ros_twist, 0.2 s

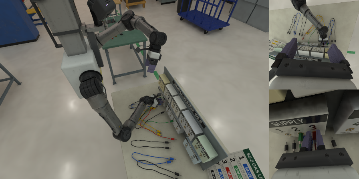R 521 -144 88, 87 6 -49, 7 -100 0, 15. L 398 -166 523, -34 -21 -91, 17 94 -28, 94. Base. Camera 175 -768 1033, 13 66 -74, 96 -26 -6

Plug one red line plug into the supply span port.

right_twist: {linear: {x: -0.034, y: -0.001, z: -0.013}, angular: {x: 0.00, y: 0.00, z: 0.00}}
right_gripper: {position: 0.000}
left_twist: {linear: {x: 0.000, y: 0.000, z: 0.000}, angular: {x: 0.00, y: 0.00, z: 0.00}}
left_gripper: {position: 0.094}
cmd_vel: {linear: {x: 0.000, y: 0.000}, angular: {z: 0.00}}
